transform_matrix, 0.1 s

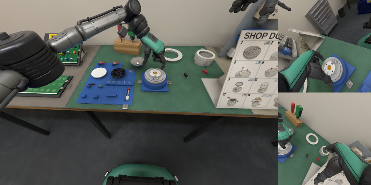R 542 -274 1101, 1 0 -100, 100 0 1, 96, tips 15 -12 123, 21 106 124, 4 106 125, -13 107 122, -28 104 102. L 588 -43 891, 2 -3 -100, 36 93 -2, 55, tips 15 4 124, 15 -89 124, 6 -44 75, -10 -40 66, -21 -40 59. Base. Head 3 37. Camera 192 4 1183, 62 4 -79, 4 -100 -1
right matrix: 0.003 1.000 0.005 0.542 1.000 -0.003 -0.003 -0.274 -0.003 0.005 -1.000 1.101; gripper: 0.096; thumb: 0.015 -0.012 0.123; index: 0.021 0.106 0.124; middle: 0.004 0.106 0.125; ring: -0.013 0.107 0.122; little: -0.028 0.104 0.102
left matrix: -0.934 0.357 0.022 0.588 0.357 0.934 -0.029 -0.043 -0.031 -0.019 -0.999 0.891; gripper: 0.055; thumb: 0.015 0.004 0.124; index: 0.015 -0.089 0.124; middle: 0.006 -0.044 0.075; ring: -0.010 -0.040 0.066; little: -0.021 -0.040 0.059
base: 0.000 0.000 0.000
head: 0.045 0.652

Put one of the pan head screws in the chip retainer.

right matrix: 0.003 1.000 0.006 0.542 1.000 -0.003 -0.003 -0.274 -0.003 0.006 -1.000 1.101
left matrix: -0.979 0.205 0.021 0.584 0.205 0.979 -0.026 -0.026 -0.026 -0.022 -0.999 0.891; gripper: 0.044; thumb: 0.015 -0.003 0.125; index: 0.016 -0.078 0.109; middle: 0.006 -0.044 0.074; ring: -0.010 -0.040 0.067; little: -0.022 -0.040 0.059
head: 0.046 0.650
